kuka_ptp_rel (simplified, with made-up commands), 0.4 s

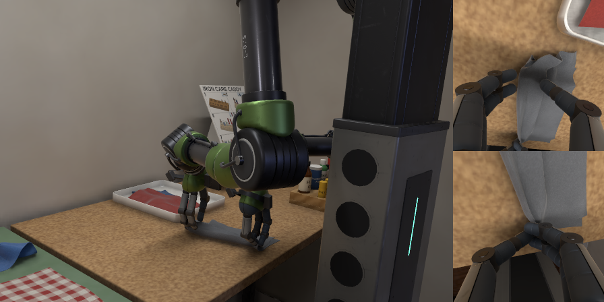R joints -68 -21 112 15 -66 146, 167 31 829, 3 -19 -98, 15 -97 19, 0, tips 0 -3 141, 12 3 143, -12 6 145. L joints -15 -22 112 39 -66 117, 339 78 841, 2 -7 -100, 35 -94 8, 32, tips 0 25 145, 12 -24 147, -12 -24 147. Torso joints 715. Base. Camera -419 752 1226, 69 -70 -19, -71 -71 6

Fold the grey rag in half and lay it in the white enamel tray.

R: GRIP(0.5)
L: PTP_REL {A1 1.30, A2 -0.50, A3 -2.41, A4 2.93, A5 1.83, A6 -4.33}
L: GRIP(34.8)
